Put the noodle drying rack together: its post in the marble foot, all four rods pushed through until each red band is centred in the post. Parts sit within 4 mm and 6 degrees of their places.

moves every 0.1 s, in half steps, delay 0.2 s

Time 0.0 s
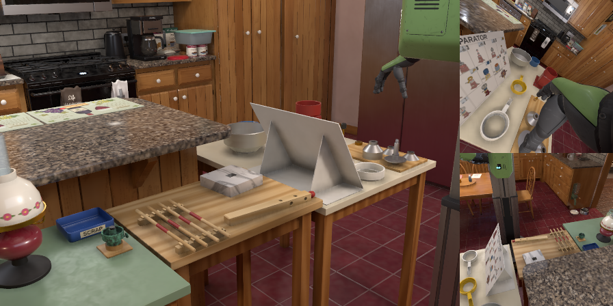C519 R638587648500600500443500582096t515488623i521606624m504606625r487607622e687478608

hold
R499488507501504506500
R497470517502512517500
R497460521503518525500
R497458521503518525500
R499470516504512518500
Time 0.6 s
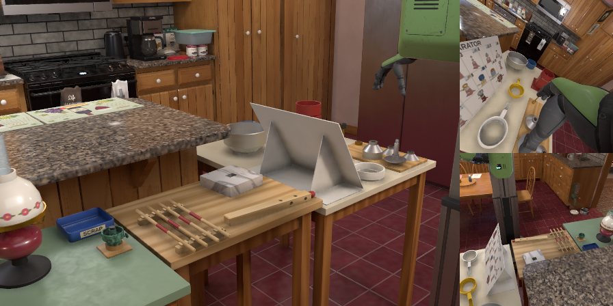C519 R637582651490599502450493586096t515488623i521606624m504606625r487607622e693479605

R497486508502506508500
hold
hold
R500500500
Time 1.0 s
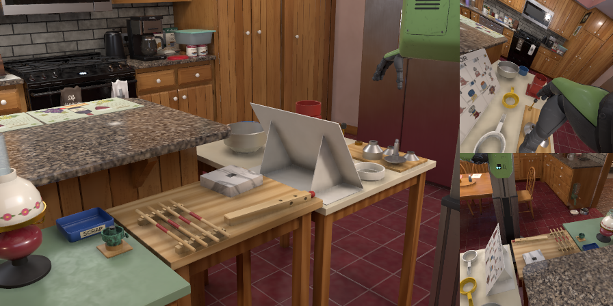C519 R636578654482598504456488589096t515488623i521606624m504606625r487607622e698480602

B496500504
B485500513
B470499526
R501494493 B456499538
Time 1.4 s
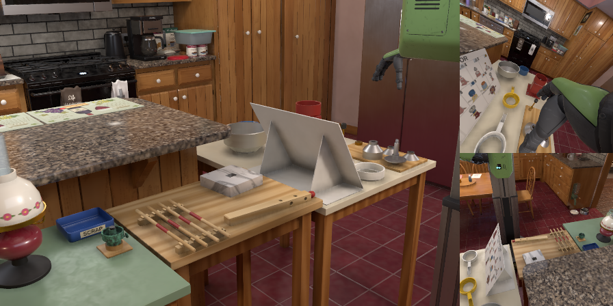C519 R634579652482598503454489588096t515488623i521606624m504606625r487607622e697480601

B446498547
B441497552
R501498497 B439497555
B441497551
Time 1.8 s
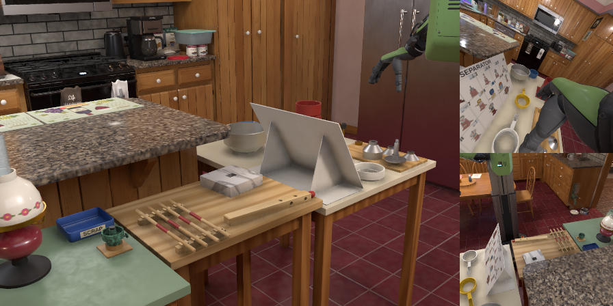C519 R628578635481598501443488582096t515488623i521606624m504606625r487607622e696480593

B447498545
B457498536
B471499525
R497504505 B486500512
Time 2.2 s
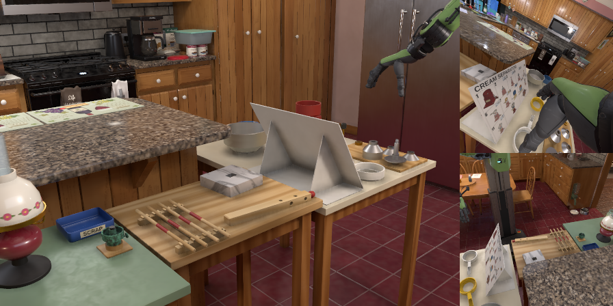C519 R623577616481598499433488573096t515488623i521606624m504606625r487607622e696480585

R497506507 B497500505
B501500511
B501500523
R498496498 B500500535
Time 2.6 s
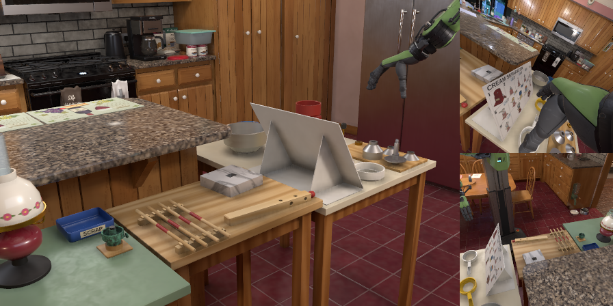C519 R620578614481598498430488571096t515488623i521606624m504606625r487607622e695480584

B500500544
R498498496 B500500553
B500500561
B500500568
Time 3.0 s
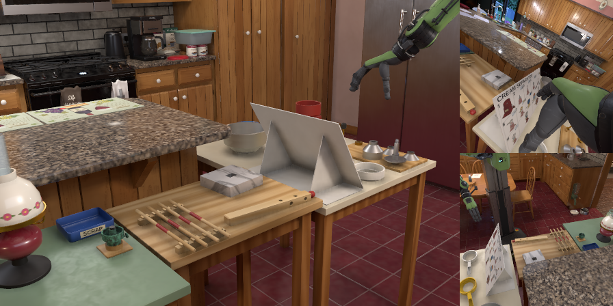C519 R599578607482598496421488560096t515488623i521606624m504606625r487607622e680480587

B500500573
R498498498 B500500578
B500500581
B500500583
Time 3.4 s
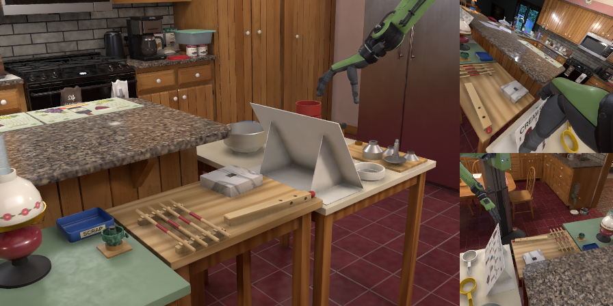C519 R573578593483598492411488545096t515488623i521606624m504606625r487607622e652480589

B500500583
B500500582
B500500579
B500500576
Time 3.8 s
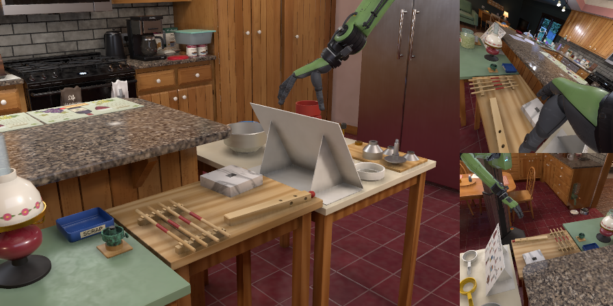C519 R540578566486598488403489519096t515488623i521606624m504606625r487607622e621480584

B500500570
B500500564
B500500556
B500500548
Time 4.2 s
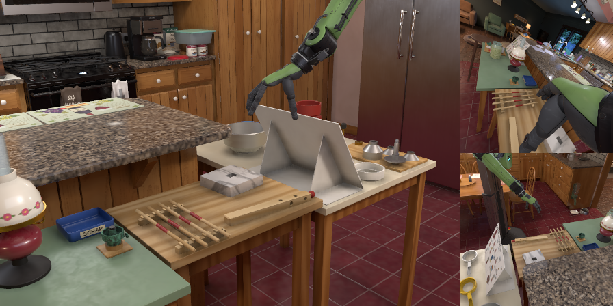C519 R523578543488598486401489501096t515488623i521606624m504606625r487607622e596480574

B500500538
R502500501 B500500528
B500500518
R503500503
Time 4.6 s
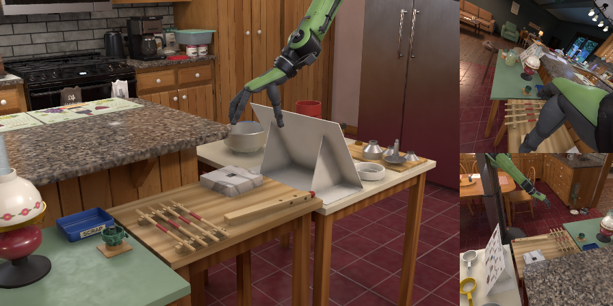C519 R514578525490598484401489489096t515488623i521606624m504606625r487607622e583480566

hold
hold
hold
hold
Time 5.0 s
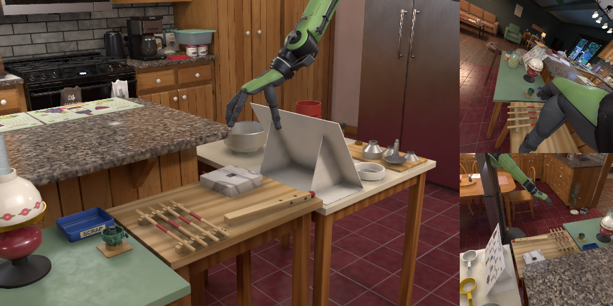C519 R514578525490598484401488488096t515488623i521606624m504606625r487607622e582480565

hold
E493498
E474494
E444487
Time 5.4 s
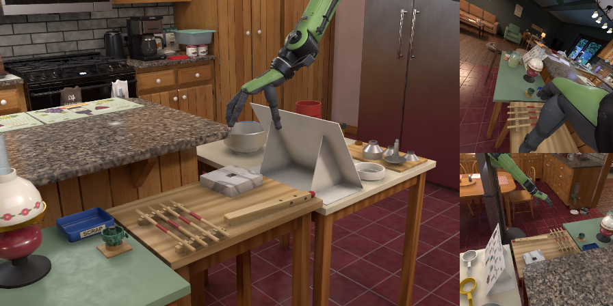C519 R513578525490598484401488488096t515488623i521606624m504606625r487607622e583480565

E411480
E381473
E358468
E345465
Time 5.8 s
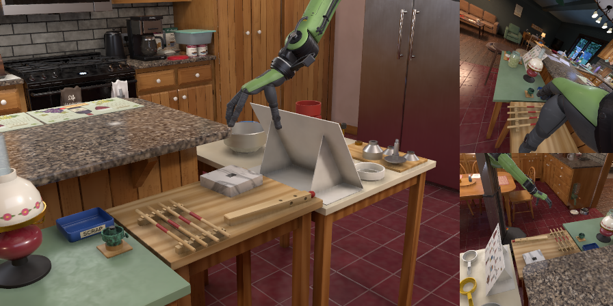C519 R514578525490598484401488488096t515488623i521606624m504606625r487607622e583480565

E342464
E350466
E368470
E396476
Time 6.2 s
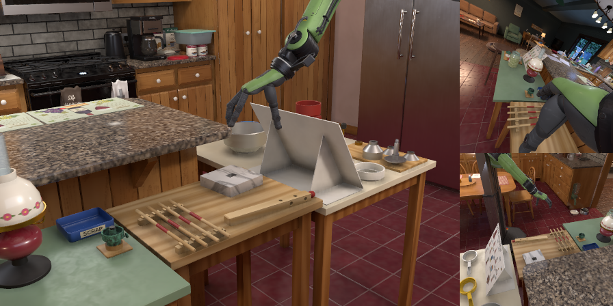C519 R514578525490598484401488488096t515488623i521606624m504606625r487607622e583480565

E430484
hold
hold
hold
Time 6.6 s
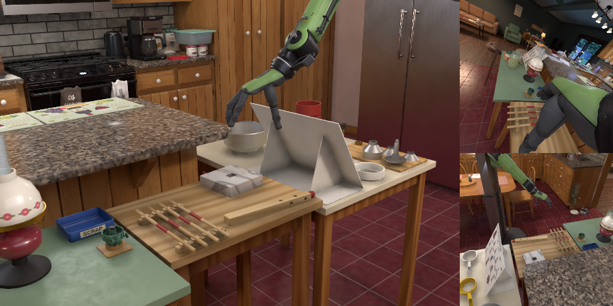C519 R514578525490598484401488488096t515488623i521606624m504606625r487607622e583480565

hold
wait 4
Ri501500500r500492501
Ri502500500m501500500r500462496
Rm502500500r502438471
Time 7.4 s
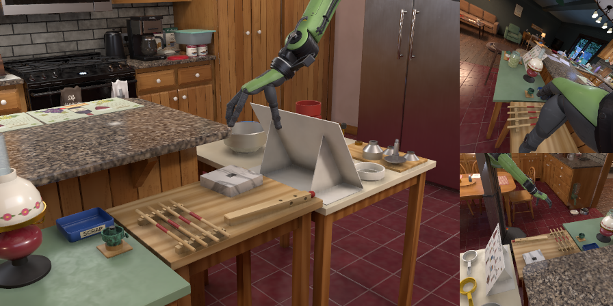C519 R514578525490598484401488488096t515488623i521606624m504606625r487605622e583480565

Ri502500500m502500500r502448450
Rr503475455
Rr501496475
hold
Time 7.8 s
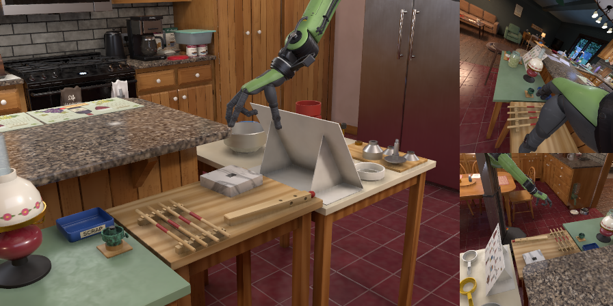C519 R514578525490598484401488488096t515488623i524605624m506606625r490540576e583480565

Rr500501496
R504506507498504501500t500508501i500489501m500492500
R513516520495512503500t500512501i500485501m500488500
R525530538492522506500t500513501i500487500m500488500
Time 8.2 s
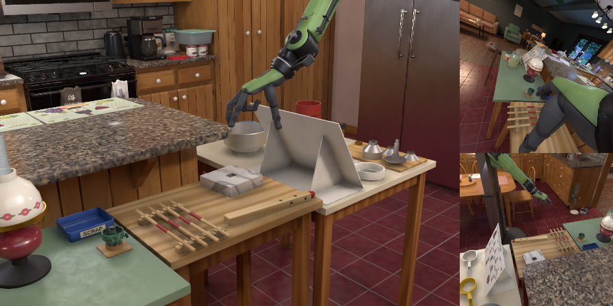C519 R514578525490598484401488489096t515490624i524602625m506604625r490540567e583481566

R535544556487532509500t500511500i500496500m500488500
R540556567486542512500t500506500i500496500m500495500
R540568572486550512500t500504500m500495500
R538578568487554509500t500506500i500495500m500498500r500500499
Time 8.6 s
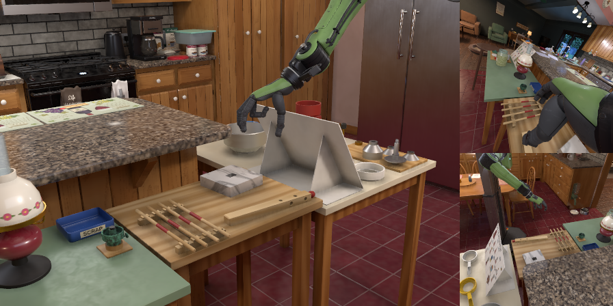C519 R521589538478595479403481517069t515505624i524588625m506589625r490540566e600499577

R532586563489556505500t500501500i500499500
R525592556491558501500
R516598549492558496500
R507600543492556491500i500501500r500500501
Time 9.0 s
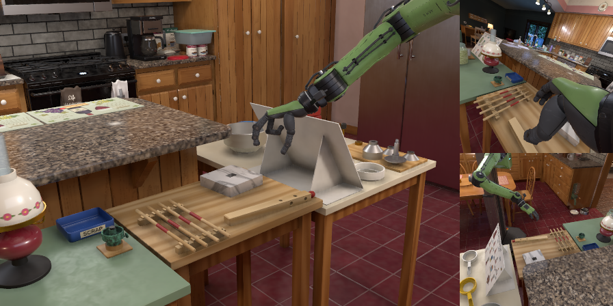C519 R526604550468593482416481552064t515507624i524586625m506587625r490540566e623532574

R499602542491554487500
R496598534493548486500
R496590527493534486500
R498574518495520489500
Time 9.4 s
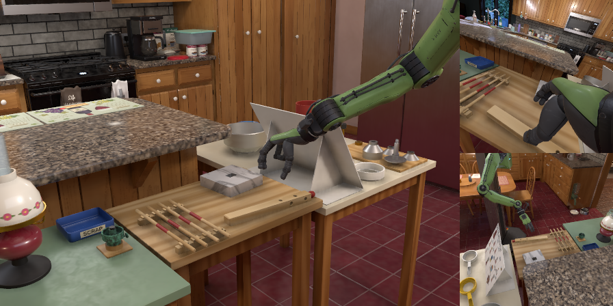C519 R528626558470595488441492580066t515507624i524587625m506587625r490540566e625557557

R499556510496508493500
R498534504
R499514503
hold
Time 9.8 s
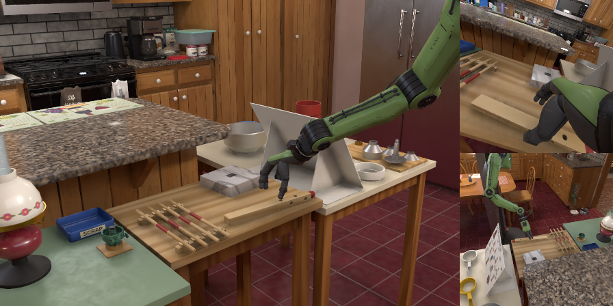C519 R527639560475596487448498585066t515507624i524587625m506587625r490540566e621565549

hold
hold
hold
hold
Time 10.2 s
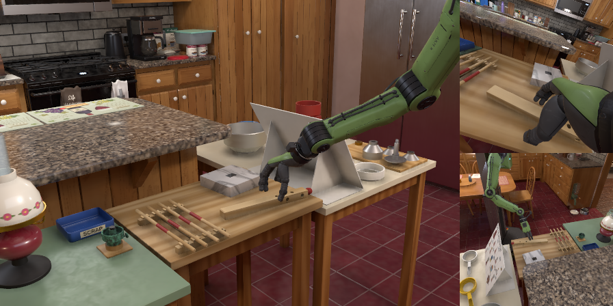C519 R527640560475596487448498585066t515507624i524587625m506587625r490540566e621565549

R493488512503504501500
R489478527504510499500
R484482544506516498500
R484496552505518497500
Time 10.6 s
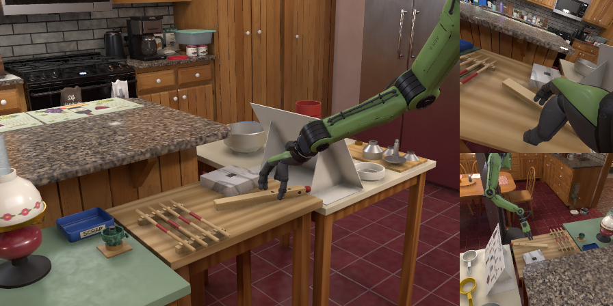C519 R526637563474596489451497587066t515507624i524587625m506587625r490540566e620564550

R487512542501514497500
R492520524499508498500
R498516511
hold
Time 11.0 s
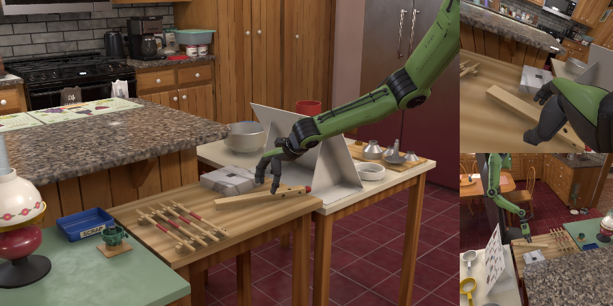C519 R524639571475597493459496591066t515507624i524587625m506587625r490540566e614564548

hold
hold
R494484513503508501500
R491474525503514501500
R490492528501514502500
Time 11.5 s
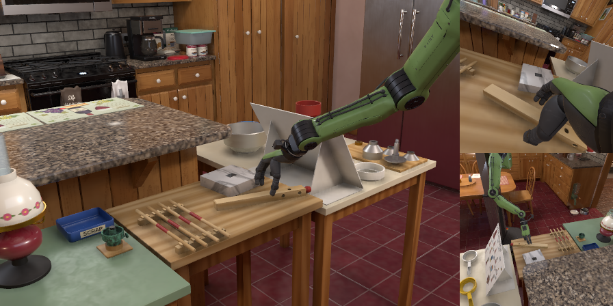C519 R523639573475597494461496592066t515507624i524587625m506587625r490540566e613564548

R496518522497510499500
R498518511497506499500
hold
R501498502
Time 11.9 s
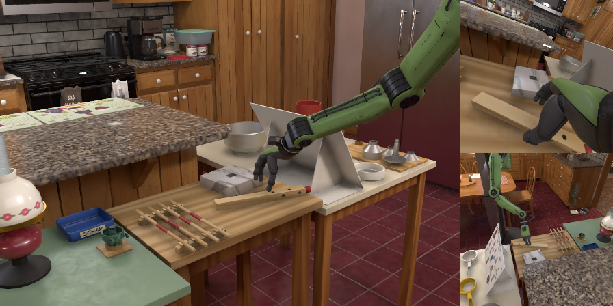C519 R522640578475597495468496595066t515507624i524587625m506587625r490540566e609564547

hold
hold
hold
R500518500497500499500t500505500i500495500m500495500
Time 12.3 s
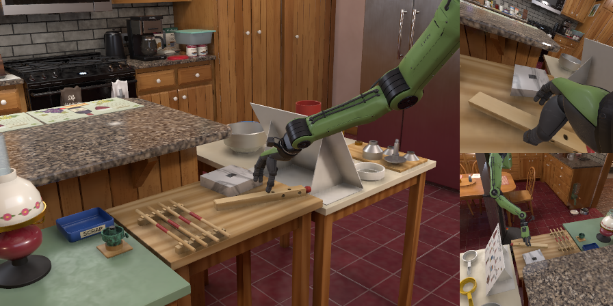C519 R522640578474597495469496595066t515507624i524587625m506587625r490540566e609563547

R500534500496498498500
R500538500496498498500t500505500i500495500m500495500
R498530501497498499500t500504500i500495500m500495500
R500526500497500499500t500504500i500495500m500495500
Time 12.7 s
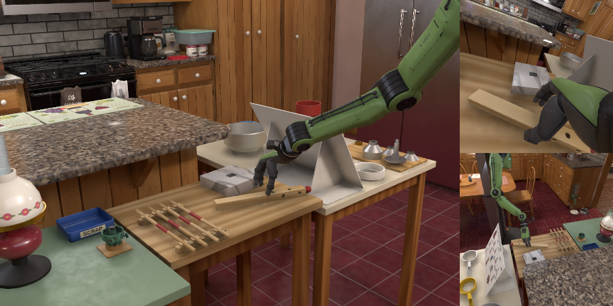C519 R522644578475597493468498595057t515511624i524583625m506583625r490540566e606565544

R501520502497500499500t500504500i500495500m500495500
R501512502t500504500i500495500m500495500
R500504500t500504500i500495500m500495500
Rt500504500i500495500m500495500
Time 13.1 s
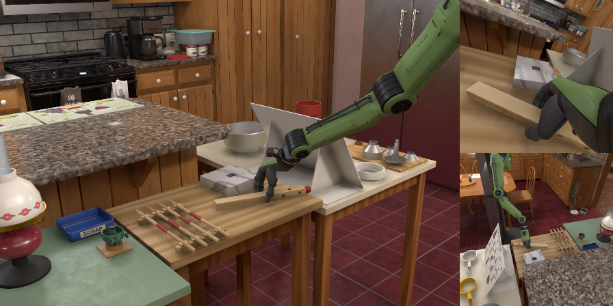C519 R522650578476597491468501595046t515515624i524577625m506577625r490540566e603565541

Rt500504500i500495500m500495500
Rt500504500i500495500m500495500
Rt500504500i500495500m500495500
Rt500504500i500495500m500495500
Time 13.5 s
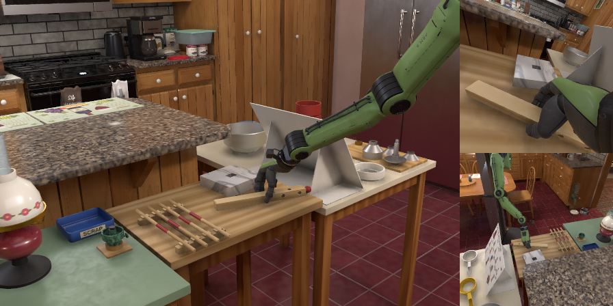C519 R522650578476597491468501595035t515520624i524570625m506570625r490540566e603565541

Rt500505500i500494500m500494500
Rt500506499i499497499m500497499r500500499
Rt501519495i498491497m500492496r500500497
Rt503531489i498486495m500487493
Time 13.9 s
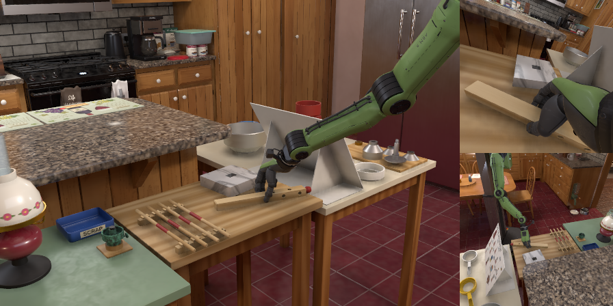C519 R522650578476597491468501595029t515522625i524566626m506566626r490540566e603565541

Rt503534487i498484494m499485493r500500497
Rt503532488r500498496
Rr500497496
Rr500498497
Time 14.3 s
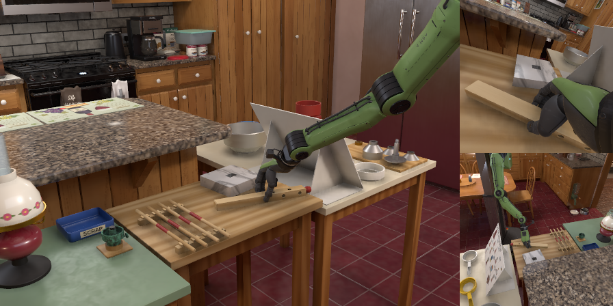C519 R522650578476597491468501595026t515525624i524566625m506566625r490540562e603565541

hold
hold
hold
hold
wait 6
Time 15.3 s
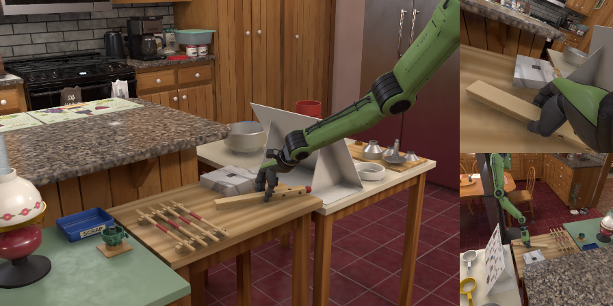C519 R522650578476597491468501595026t515525624i523566625m505566625r490538559e603565541

R501498497
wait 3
R500480500503500501500
R497458499506498501500
R490444507512486499500
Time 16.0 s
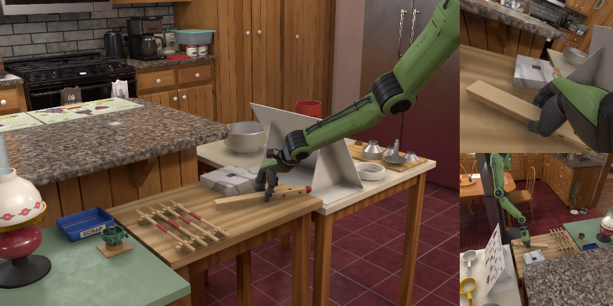C519 R522650578476597491468501595026t515525624i523566625m505566625r490538559e604565542

R486444514518476498500
R488464511513482498500
hold
hold
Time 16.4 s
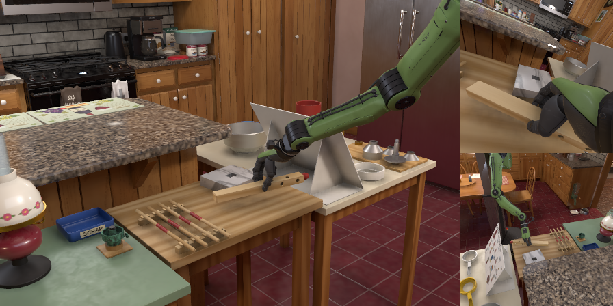C519 R520639580477597498457492590026t515525624i523566625m505566625r490538559e608562548

hold
R493486507506488498500
R484472515515476497500
R476458525524464493500
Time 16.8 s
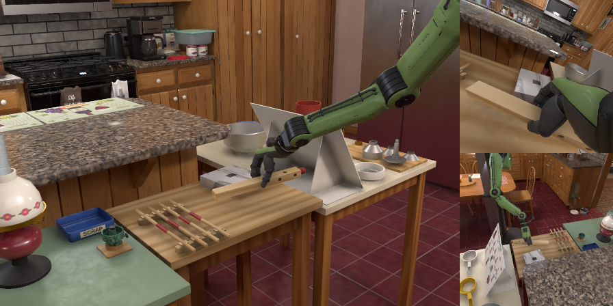C519 R520638580478597498456491589026t515525624i523566625m505566625r490538559e608562548

R471448532532454491500
R464438536539446491500
R464436536543442493500
R466434535546442493500
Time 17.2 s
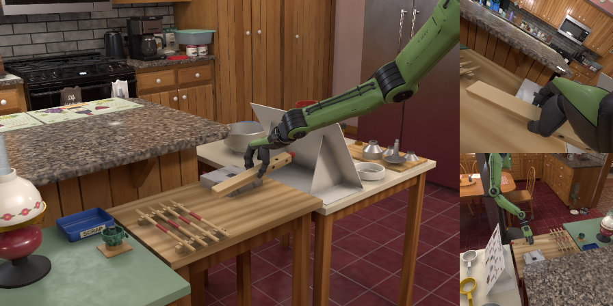C519 R514629587482598512432479570026t515525624i523566625m505566625r490538559e607557553

R467434537549442494500
R467436534552444495500
R470440534554446495500
R473444532557446496500
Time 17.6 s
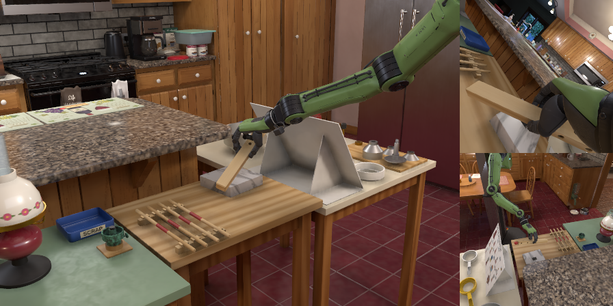C519 R507615595476590536409466525026t515525624i523566625m505566625r490538559e607551559

R477448530560448496500
R481452529561450498500
R484458527564450499500
R489466527566452502500
